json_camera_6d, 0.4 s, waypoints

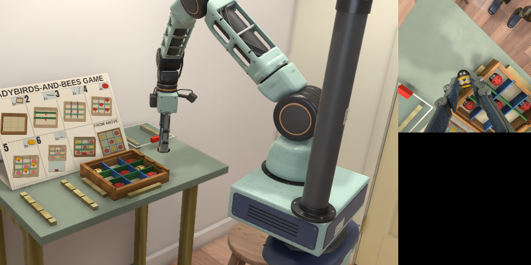R -115 34 1549, -8 92 39, 18 40 -90, 26. Camera 731, 8 -92 -38
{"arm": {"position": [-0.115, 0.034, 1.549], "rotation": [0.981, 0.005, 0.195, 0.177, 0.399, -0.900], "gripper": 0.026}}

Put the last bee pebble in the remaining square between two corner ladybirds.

{"arm": {"position": [-0.174, 0.071, 1.453], "rotation": [0.801, -0.170, 0.575, 0.594, 0.355, -0.722], "gripper": 0.020}}
